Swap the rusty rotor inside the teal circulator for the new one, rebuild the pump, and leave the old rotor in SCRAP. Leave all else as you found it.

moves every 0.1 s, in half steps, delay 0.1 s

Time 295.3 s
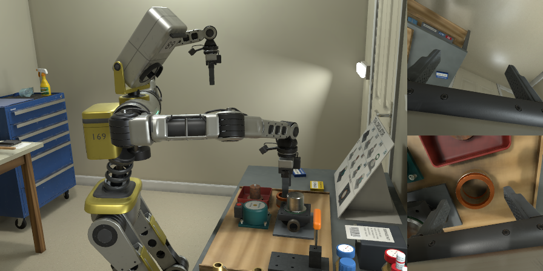C514 R566638571500600500530500595092e515564524 L508554695500600500502500600110e438514695

R500548500
R500528500
R500510500
hold
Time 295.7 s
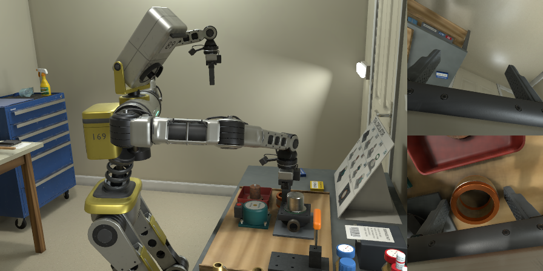C514 R566646571500600500530500595092e514570526 L508554695500600500502500600110e438514695

hold
R500500500500500500460
R500500500500500500460
R500500500500500500460
R500500500500500500490
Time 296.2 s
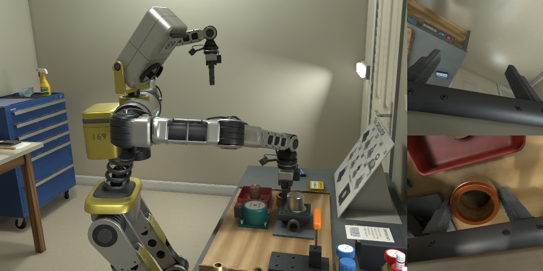C514 R566646571500600500530500595077e514570526 L508554695500600500502500600110e438514695

R500494500500500500490
R500464500500500500490
R502426499
R500400500
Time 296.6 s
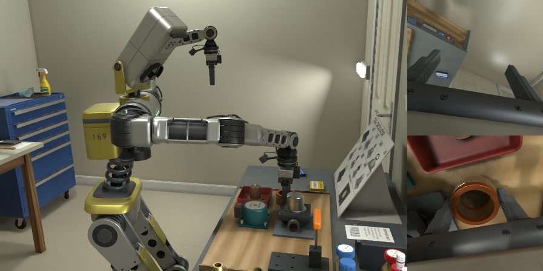C514 R566642571500600500530500595072e514568525 L509554695500600500502500600110e438514695

R499392498
R499402480
R499422461
R499452434e485464443
